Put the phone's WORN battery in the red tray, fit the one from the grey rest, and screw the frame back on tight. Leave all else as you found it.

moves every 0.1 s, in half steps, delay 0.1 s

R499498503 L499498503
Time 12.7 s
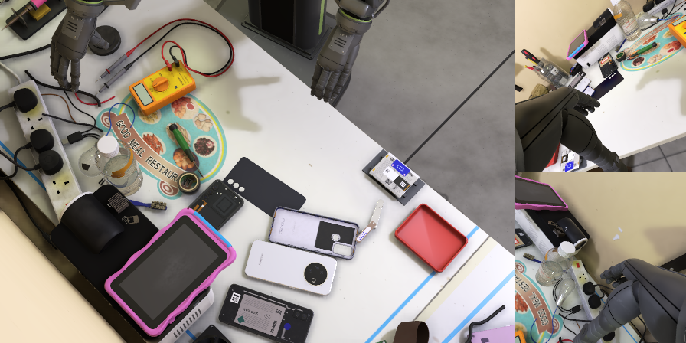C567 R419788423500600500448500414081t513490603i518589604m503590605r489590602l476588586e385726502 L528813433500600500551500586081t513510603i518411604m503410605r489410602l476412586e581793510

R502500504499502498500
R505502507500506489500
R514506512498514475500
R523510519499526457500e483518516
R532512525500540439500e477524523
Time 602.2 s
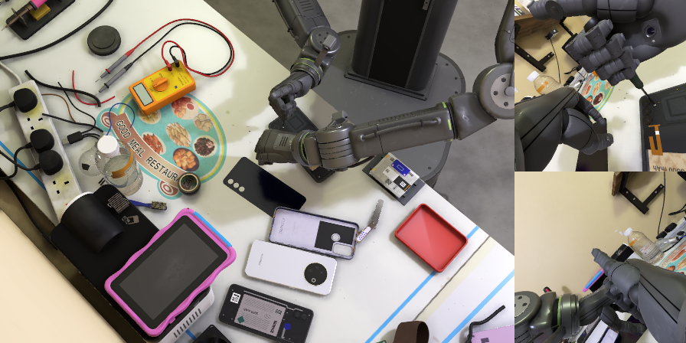C567 R512813407531490405405485471000t559578567i520536549m505535543r489534539l476531541e489810521 L500836401481598507592521468006t512474605i513447605m506463562r492466555l482467550e599780404

R525504522499416498500
R521504524502418499500
R516504523502420499500
R512504523502426499500
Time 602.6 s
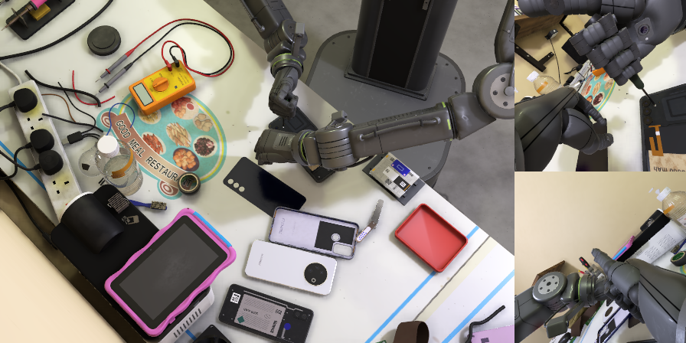C567 R517813411571490431430484430000t559578567i520536549m505535543r489534538l476531541e467797517 L499836401481598507592520468006t512474605i513447605m506463562r492466555l482467550e599780404

R509504522502434499500
R507504521502442499500
R504504520501448497500
R501504519499450498500
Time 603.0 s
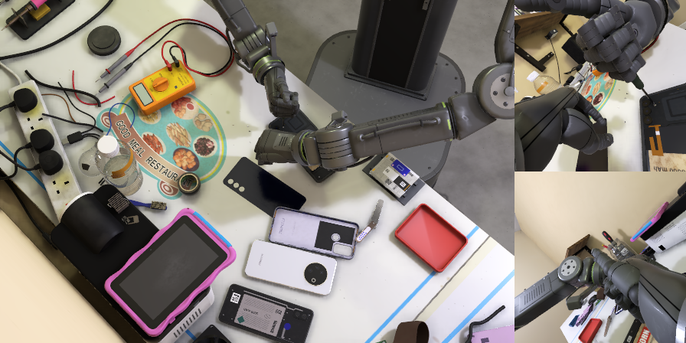C567 R519813415592491462460485409000t559578567i520536549m505535543r489534538l476531540e457786507 L500836401481598507592520468006t512474605i513447605m506463562r492466555l482467550e599780404

R501504519499452498500
R501504519501452497500
R499504518502452499500
R499504518502452499500
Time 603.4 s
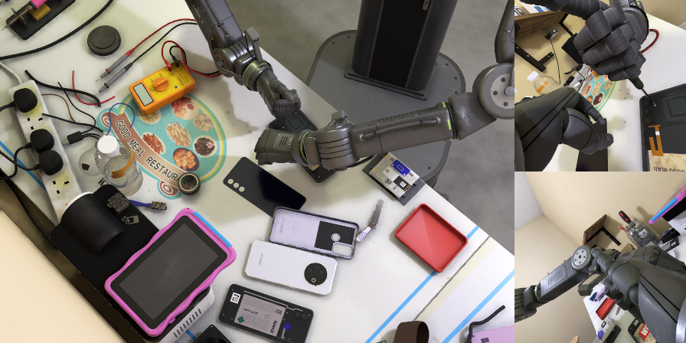C567 R519813419599490488487485402000t559578567i520536549m505535543r489534538l476531540e453781500 L500836401481598507592520468006t512474605i513447605m506463562r492466555l482467550e599780404

R497504519501452497500
R496504517501452497500
R496504517501452497500
R495504515502456499500
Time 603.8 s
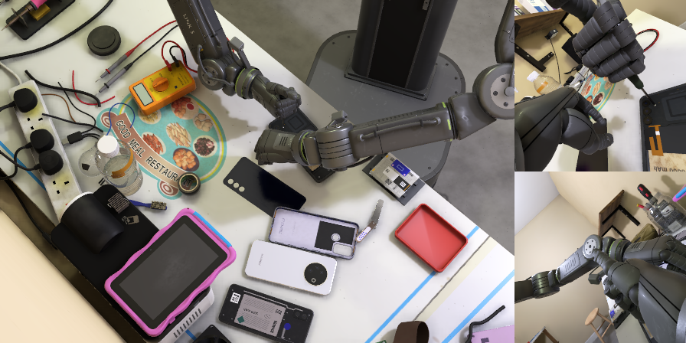C567 R519813423598490516514485402000t559578567i520536549m505535543r489534539l476531540e453778492 L500836401481598507592520468006t512474605i513447605m506463562r492466555l482467550e599780404

R496504512502464499500
R499500507502476499500
R500496504
R502492504
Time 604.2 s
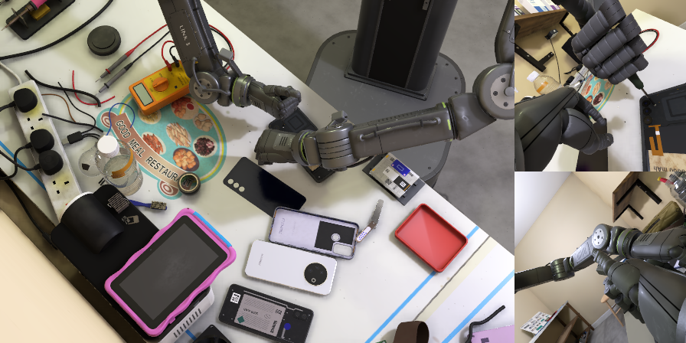C567 R518813425594491534533486407000t559578567i520536549m505535543r489534539l476531541e453778487 L500836401481598507592520468006t512474605i513447605m506463562r492466555l482467550e599780404

R502490504
R503490503
hold
hold
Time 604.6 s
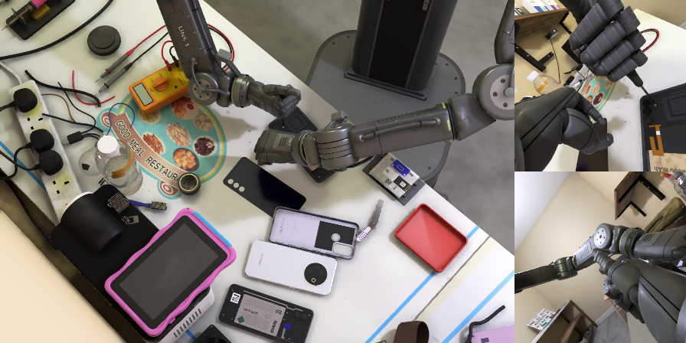C567 R518812425593490535534486407000t559578567i520536549m505535543r489534538l476531540e453777487 L499836401481598507592520468006t512474605i513447605m506463562r492466555l482467550e599780404

hold
R507496486497542499500
R512494471497586499500
R511494463499618498500
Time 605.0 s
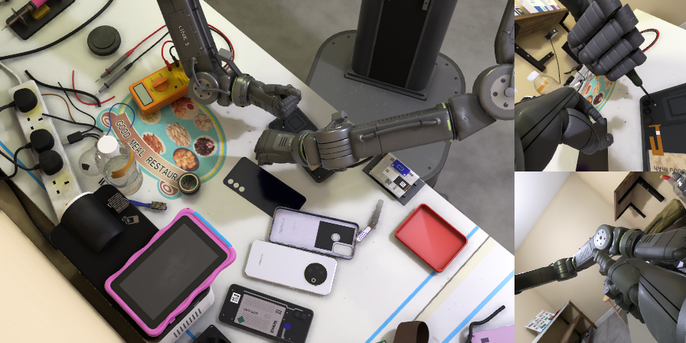C567 R519812423597490523522485404000t559578567i520536549m505535543r489534538l476531540e452778493 L499836401481598507592521468006t512474605i513447605m506463562r492466555l482467550e599780404

R503498462502626499500e534560618
R497502462504628500500e572592620
R491504463504628500500e618624615
R480504467504630500500e664640602
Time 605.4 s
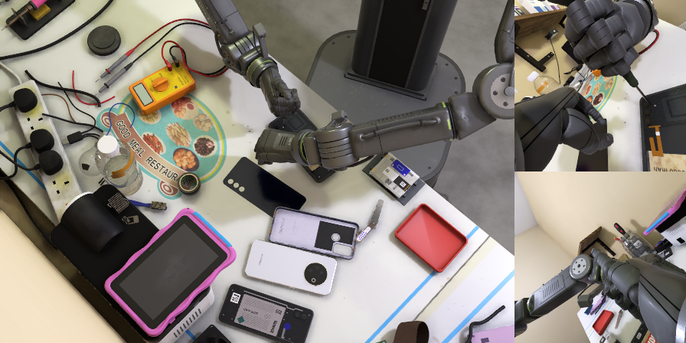C567 R519810413587488453451483414000t559578567i520536549m505535543r489534538l476531540e462792513 L499836401481598507592520468006t512474605i513447605m506463562r492466555l482467550e599780404

R469506472504632500500e699636571
R460506478506632498500e717618531
R456508484506634498500e722596485
R455508491505634496500
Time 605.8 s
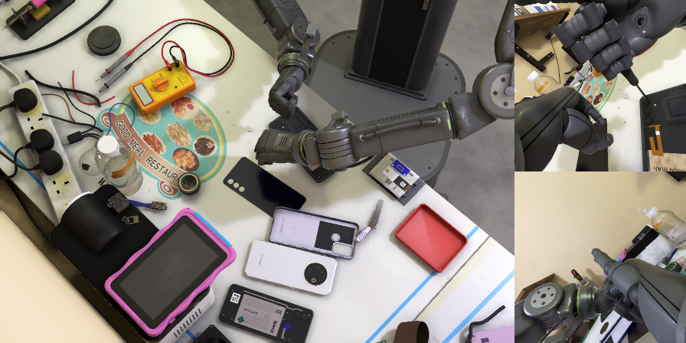C567 R512811407531488406406484471000t559578567i520536549m505535543r489534538l476531540e496813520 L500836401481598507592521468006t512474605i513447605m506463562r492466555l482467550e599780404

R459508495503626497500
R474506500501590497500
R490504502502548499500
R497504503
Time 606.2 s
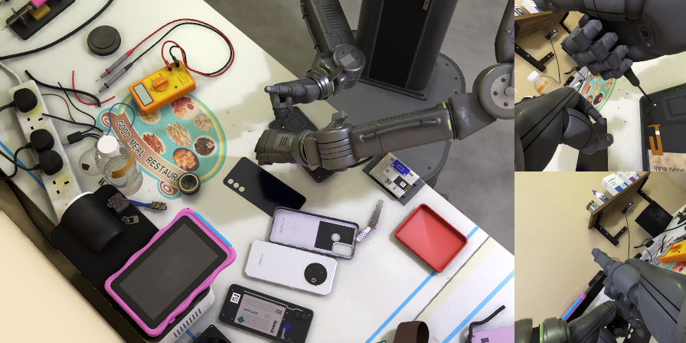C567 R503812406468489406407485533000t559578567i520536549m505535543r489534538l476531540e521819509 L500836401480598507592521468006t512474605i513447605m506463562r492466555l482467550e599780404

R500504504
R501504502
R501504502
hold
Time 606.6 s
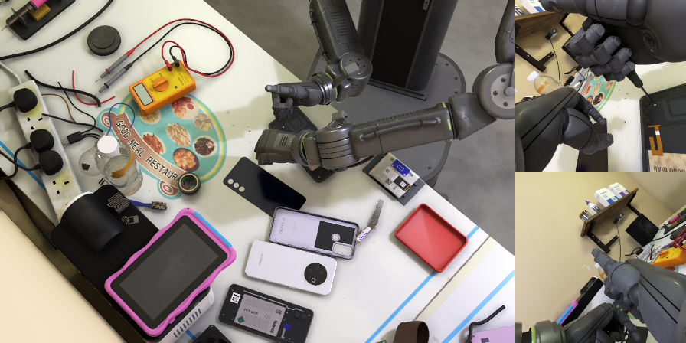C567 R503813406464490407408485537000t559578567i520536549m505535543r489534538l476531540e522819508 L500836401481598507592521468006t512474605i513447605m506463562r492466555l482467550e599780404

hold
hold
R501502502
R503504501
R505504502500490500500
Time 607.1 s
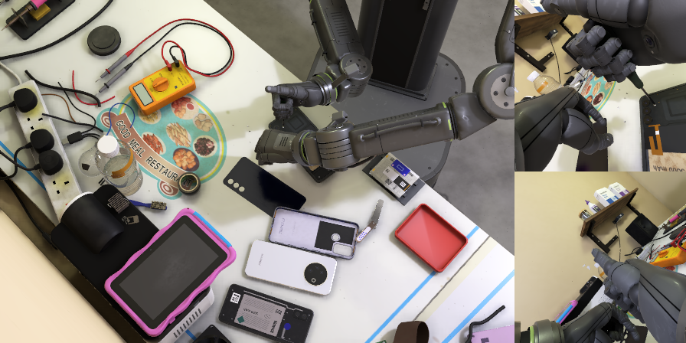C567 R503813406464490407408485537000t559578567i520536549m505535543r489534539l476531541e522819508 L500836401481598507592521468006t512474605i513447605m506463562r492466555l482467550e599780404

R507504501498480501500
R510504502498470501500
R514504503498462501500
R519504503497452499500
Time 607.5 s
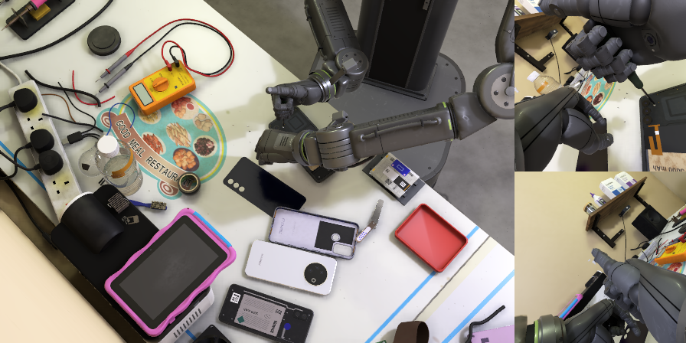C567 R505813406478490403404485523000t559578567i520536549m505535543r489534539l476531541e517818513 L500836401480598507592521468006t512474605i513447605m506463562r492466555l482467550e599780404

R521504504497444499500e410484540
R523504508498434501500
R526504511498428501500
R526504515500422500500
